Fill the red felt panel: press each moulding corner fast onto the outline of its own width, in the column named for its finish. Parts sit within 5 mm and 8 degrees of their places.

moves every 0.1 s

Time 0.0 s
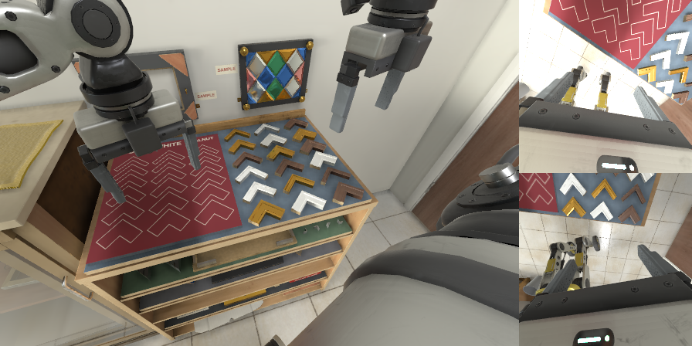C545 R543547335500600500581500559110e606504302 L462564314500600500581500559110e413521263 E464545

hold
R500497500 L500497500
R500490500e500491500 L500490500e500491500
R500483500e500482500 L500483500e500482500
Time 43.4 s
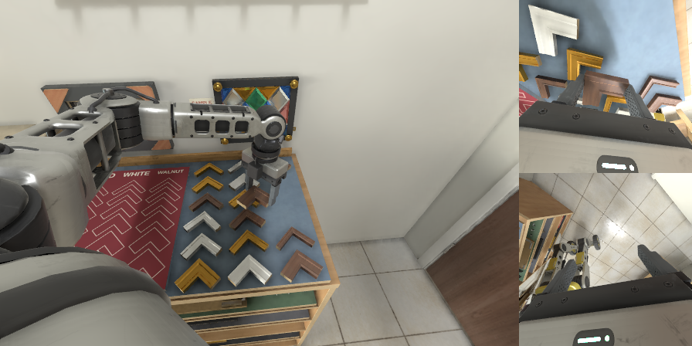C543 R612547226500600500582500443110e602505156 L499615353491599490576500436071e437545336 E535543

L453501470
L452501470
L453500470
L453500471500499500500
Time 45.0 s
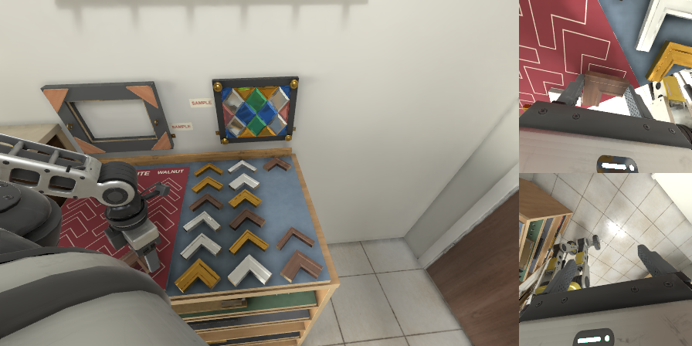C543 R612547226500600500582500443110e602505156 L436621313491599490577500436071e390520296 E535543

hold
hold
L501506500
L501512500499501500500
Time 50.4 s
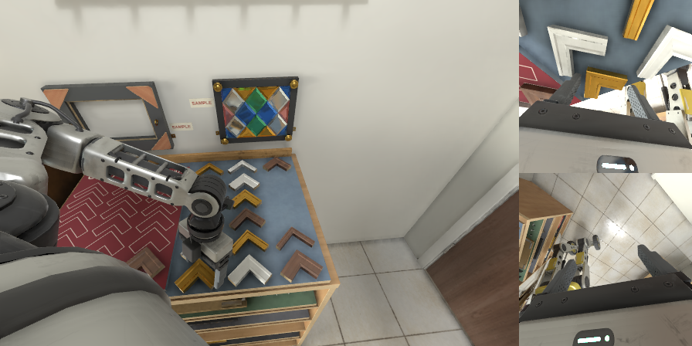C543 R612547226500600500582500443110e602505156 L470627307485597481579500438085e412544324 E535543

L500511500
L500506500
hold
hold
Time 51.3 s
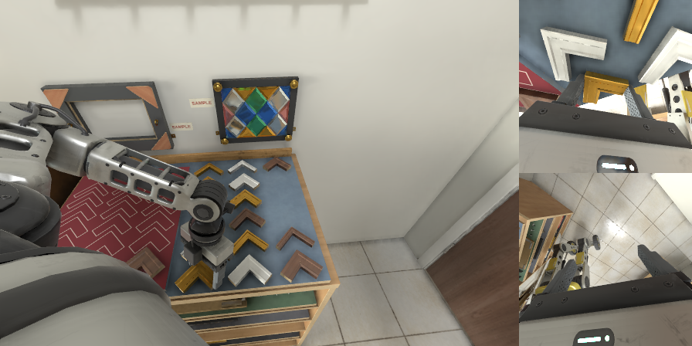C543 R612547226500600500582500443110e602505156 L470629307485597481579500438071e413545324 E535543

L498489500
L495479501
L486472503
L475470505
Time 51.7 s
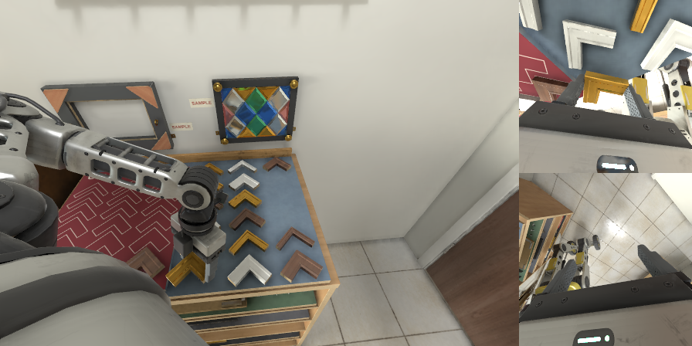C543 R612547226500600500582500443110e602505156 L467621308485597481579500438071e409540321 E535543

L461479507
L450490509500501500500
L446497509
L445499510
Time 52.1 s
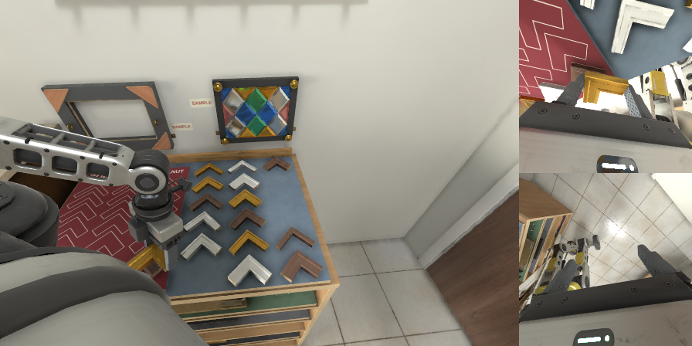C543 R612547226500600500582500443110e602505156 L444615312485597481578500437071e394527305 E535543

L445500510
L445500510e486478464
L445500510e490482468
L445500510e494485474
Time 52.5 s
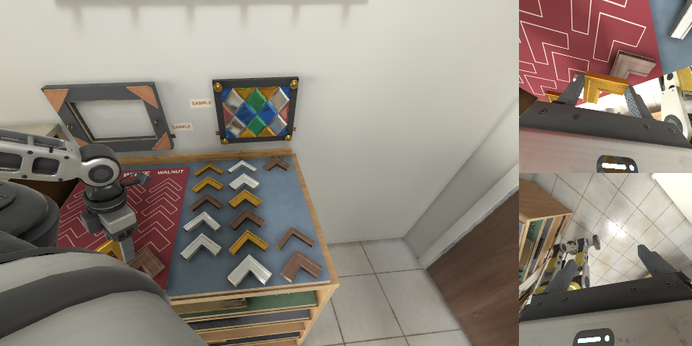C543 R612547226500600500582500443110e602505156 L420615316485597481578500438071e388517289 E535543

L445500510e496488478
L446500510
L445500510500501500500
L446500510
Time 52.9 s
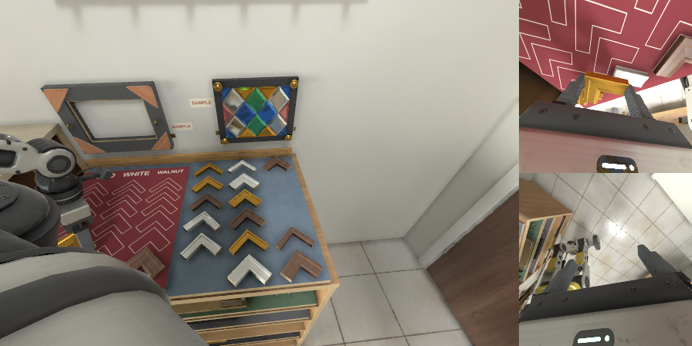C543 R612547226500600500582500443110e602505156 L396615321486597481578499437071e387512282 E535543

L452503509
L460506507501501501500e498507499
L472510505e499508504
L483511503e500507507
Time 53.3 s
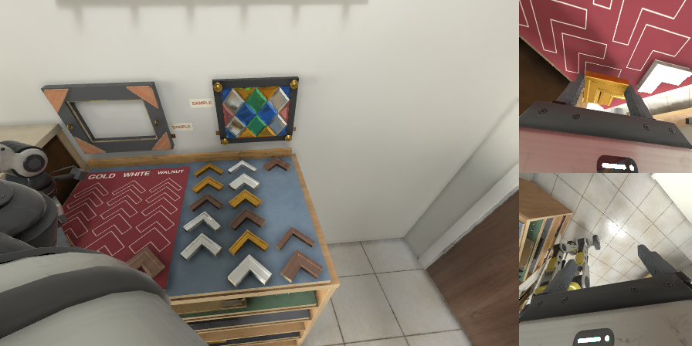C543 R612547226500600500582500443110e602505156 L380618323485597482577500437071e386514282 E535543

L492509502
L497506501
hold
hold
hold
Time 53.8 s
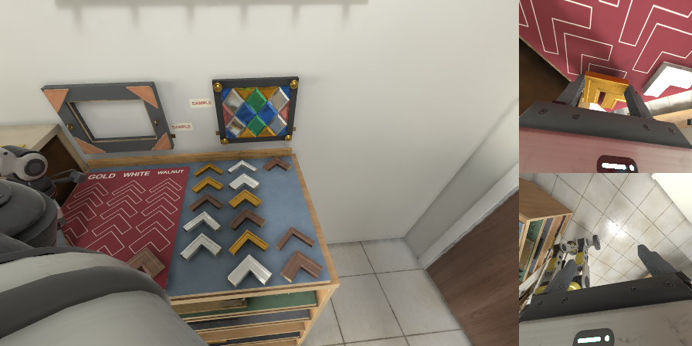C543 R612547226500600500582500443110e602505156 L379621324485597482577500437071e386516283 E535543

hold
L500506500
L501512500499500500500
L501513500
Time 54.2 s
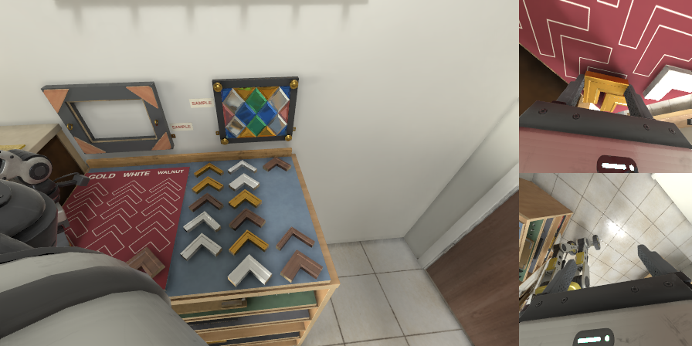C543 R612547226500600500582500443110e602505156 L379624324485597481577500437071e387517285 E535543

L500510500500500500511
L500506499
hold
L500500500
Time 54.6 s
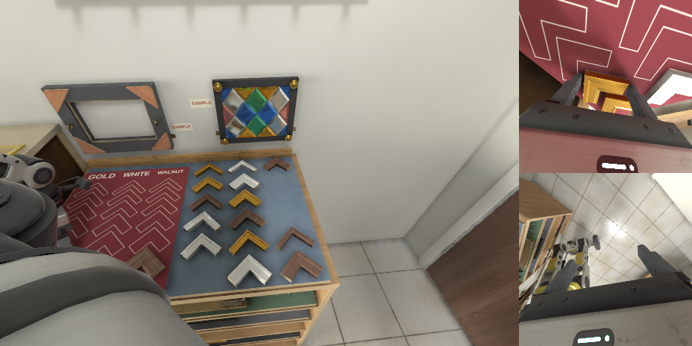C543 R612547226500600500582500443110e602505156 L379626323485597481577500437082e387518287 E535543

L500498501
L500491501
L500486500
L499489500
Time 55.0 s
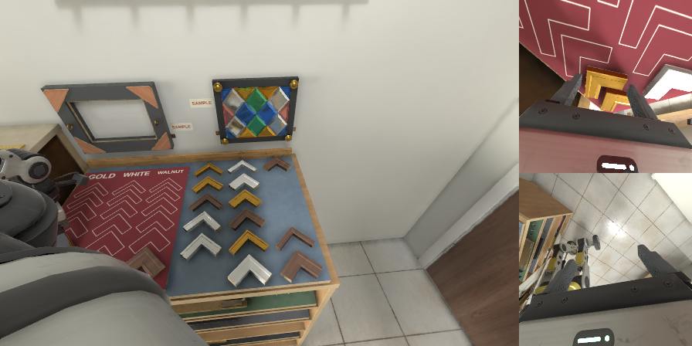C543 R612547226500600500582500443110e602505156 L379622324485597481577500437082e387516285 E535543

L500495500
L500498500
hold
hold
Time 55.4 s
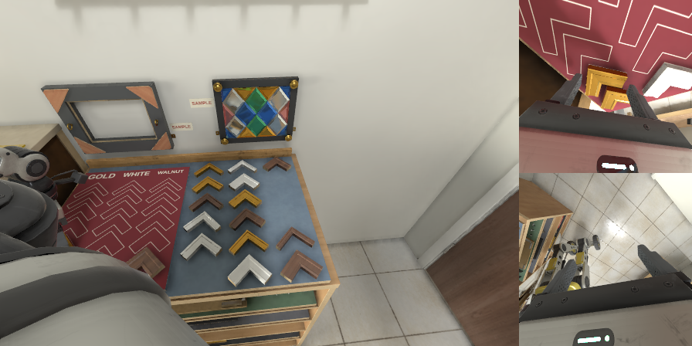C543 R612547226500600500582500443110e602505156 L379621324485597481577500436082e387516284 E535543

L500500500500500500460
L500500500500500500460
L501500500500500500460
L501500500500500500488
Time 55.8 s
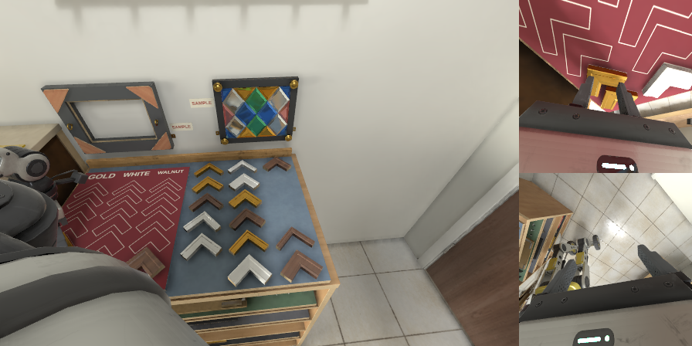C543 R612547226500600500582500443110e602505156 L379621324485597481577500437042e387516284 E535543

L500501500
L500504500
L500506500
L500505500
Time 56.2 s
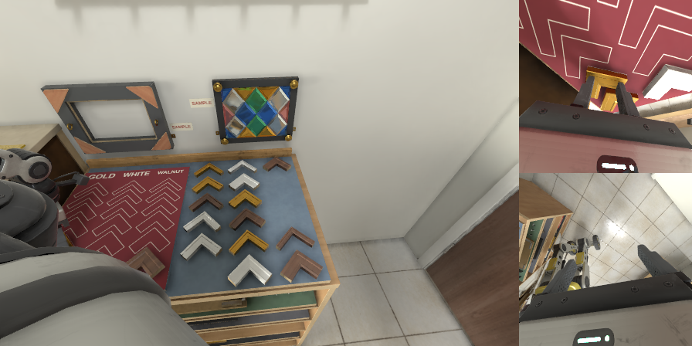C543 R612547226500600500582500443110e602505156 L379623324485597481577500436040e387516285 E535543

L500503500
hold
L500501500
L500501500
L500502500
hold
L500503500
L500506500
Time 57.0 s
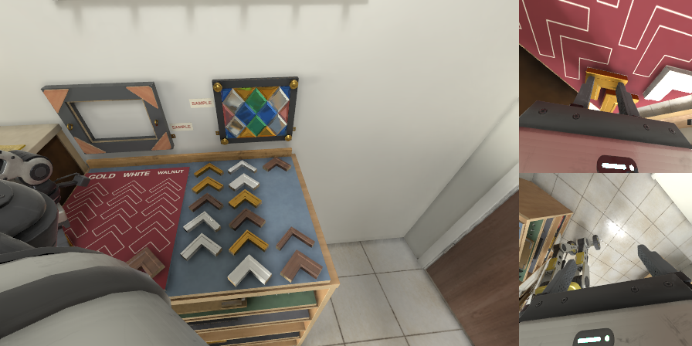C543 R612547226500600500582500443110e602505156 L379624324484597481577500437040e387517286 E535543

L500509500
hold
L500510500
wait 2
L500499500
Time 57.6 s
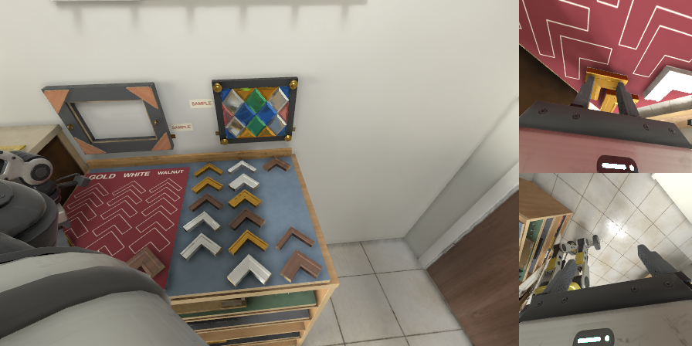C543 R612548226500600500582500443110e601505156 L378624324484597481577500437040e386517287 E535543

L501489501
L505482503
L512481506
L523486512501500499500e500499499
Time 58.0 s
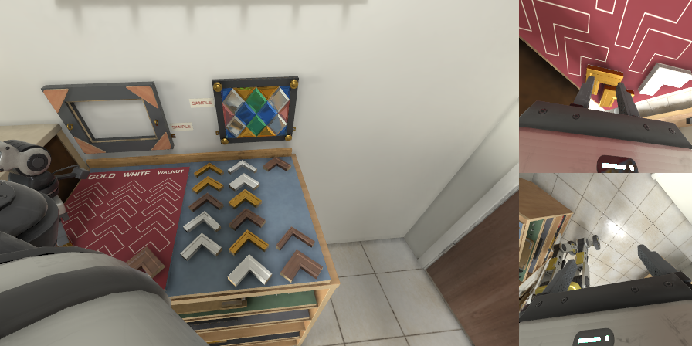C543 R612547226500600500582500443110e602505156 L381617325485597481577500436040e387514284 E535543

L533491517501500499540e500504504
L541495521502500499540
L546499524502500498527
L547501524502501498500
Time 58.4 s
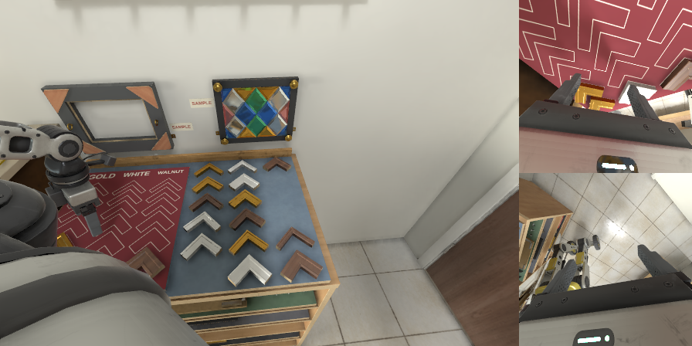C543 R612547226500600500582500443110e602505156 L398615334487598484577500436085e388517289 E535543

L547501525502501498500
L548500525503500497500
L548500525503500497500
L547500524502501498500
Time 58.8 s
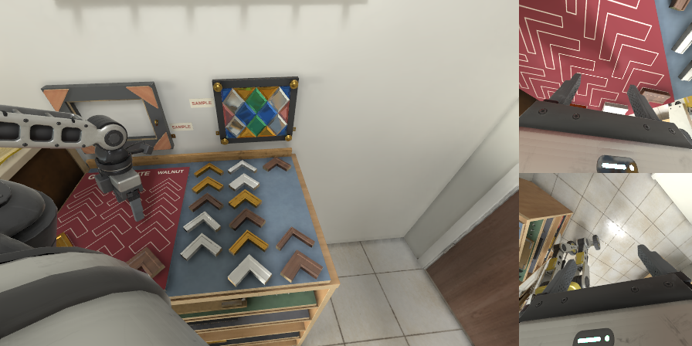C543 R612547226500600500582500443110e602505156 L419615345490599488577500436085e391524300 E535543

L547500525502501498500
L547500525503500498500
L547500525503500498500
L547500525503501497500
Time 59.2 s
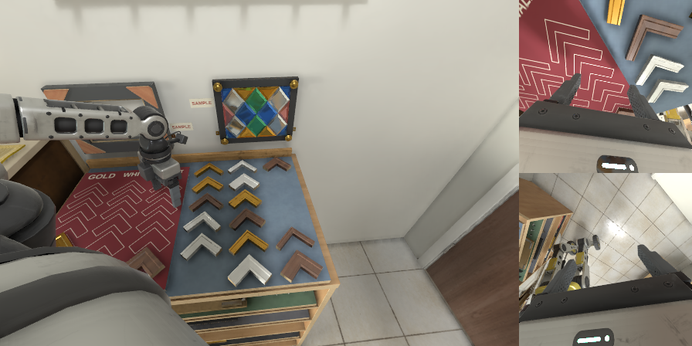C543 R612547226500600500582500443110e602505156 L438615354492599491576500435085e399531312 E535543

L547500525503501497500
L547501525503500498500
L547500525502500498500e532512527
L548500525502500498500
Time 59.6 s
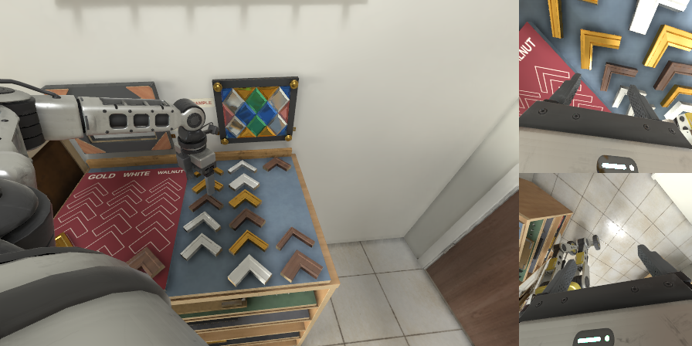C543 R612547226500600500582500443110e602505156 L461615367496600495576499435085e412538324 E535543

L547499525503501498500
L547501523503501498500
L546502523
L541507521502500498500
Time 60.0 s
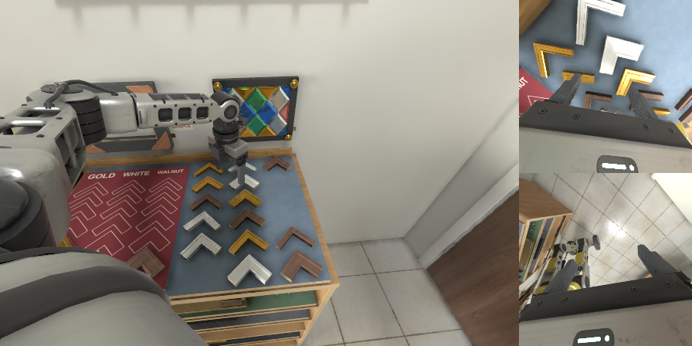C543 R612547226500600500582500443110e602505156 L482615377498600498575500434085e429543334 E535543

L532513516
L520516510
L511515506
L505511503
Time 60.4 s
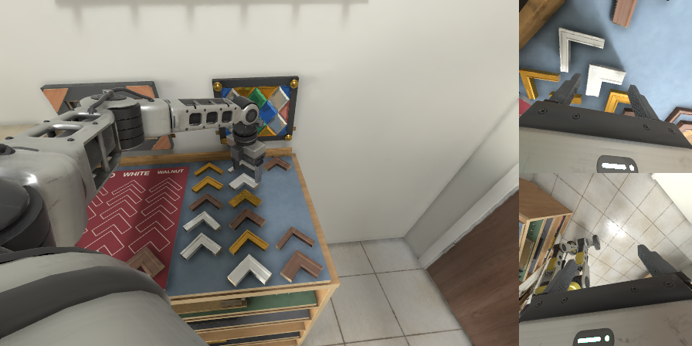C543 R612547226500600500582500443110e602505156 L492621382500600499575499434085e440547336 E535543

L501507501501500500500
L500503500
hold
hold
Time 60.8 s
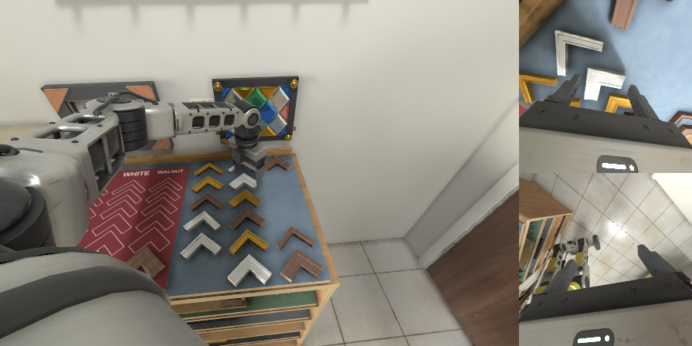C543 R612547226500600500582500443110e602505156 L492623383500600500575500434085e441548336 E535543

L499508501
L500516501
L500516501
L500511500501500499500
